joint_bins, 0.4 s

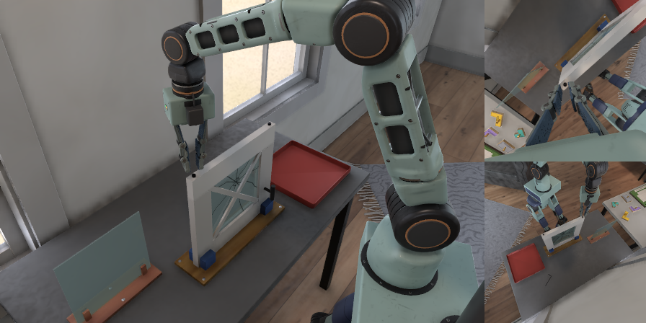R joints -11 20 -24 94 9 67 35, 510 -66 383, 0 0 -100, -76 -65 0, 18. Torso joints 383. Base. Camera 191 581 934, 23 -76 -61, -95 -31 2

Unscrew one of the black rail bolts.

129 131 129 134 130 120 127 34 128 128 128 128
